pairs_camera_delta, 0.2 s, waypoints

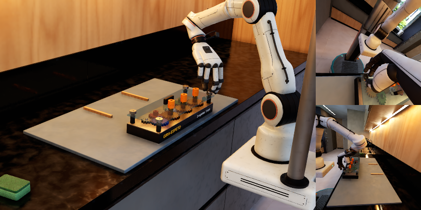R 222 -72 1938, -4 95 32, 43 30 -85, 15, tips 10 50 174, 35 89 178, 8 84 176, -14 58 83, -31 58 74. Base. Camera 736, 5 -93 -36

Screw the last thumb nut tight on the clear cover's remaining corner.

position x=+0 y=-6 z=-2 rotation rx=+1.0 ry=-21.3 rz=-8.7 grip=+18 thumb thumb_x=+8 thumb_y=-10 thumb_z=+2 index index_x=-1 index_y=+4 index_z=+0 middle middle_x=+1 middle_y=+13 middle_z=+1 ring ring_x=+0 ring_y=-1 ring_z=+8 little little_x=+1 little_y=-1 little_z=+5 | base forward=+0 left=+0 turn_left=+0.0
